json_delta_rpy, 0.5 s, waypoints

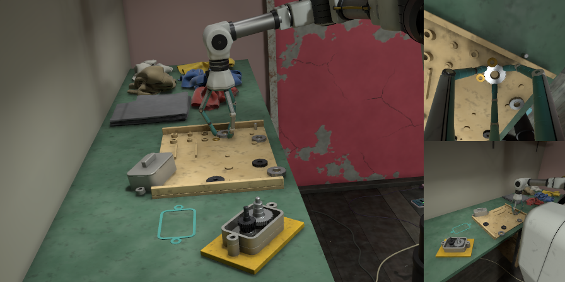R 555 -435 21, 0 0 -100, -100 0 0, 47, tips 0 -27 199, 26 15 199, -27 16 199. Base. Camera 443 1108 608, 9 -93 -37, -99 -7 -8

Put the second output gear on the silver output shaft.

{"arm": {"position": {"x": -5.5, "y": 7.2, "z": 4.2}, "rotation": {"roll": 0.1, "pitch": -0.1, "yaw": 0.9}, "grip": 0.19, "thumb": {"thumb_x": 0.0, "thumb_y": 10.1, "thumb_z": -2.4}, "index": {"index_x": -13.1, "index_y": -7.5, "index_z": -3.1}, "middle": {"middle_x": 13.3, "middle_y": -7.8, "middle_z": -3.2}}, "base": {"forward": 0.0, "left": 0.5, "turn_left": 0.0}}
